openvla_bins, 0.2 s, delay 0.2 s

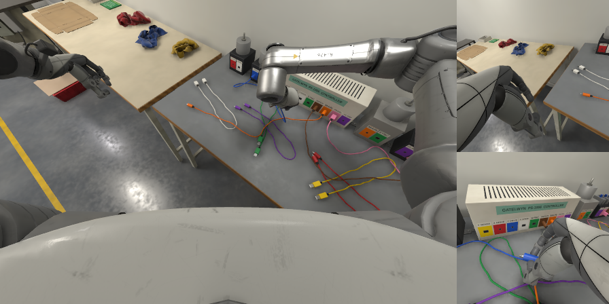R 210 -202 644, -7 7 99, 99 -14 8, 2, tips 18 37 122, 19 62 123, 7 49 68, -11 46 60. L -388 -206 494, 33 36 87, 26 85 -45, 13, tips 16 -30 122, 18 -71 124, 6 -47 80, -11 -43 71. Base. Head 0 62. Camera 1390, 0 -47 -88

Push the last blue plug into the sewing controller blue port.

139 119 136 128 152 174 0 128 128 128 128 128 128 128 128 128 128 128 128 128 128 128 128 128 128 32 128 128 128 128 128 128 128 128 128 128 128 128 128 128 128 128 128
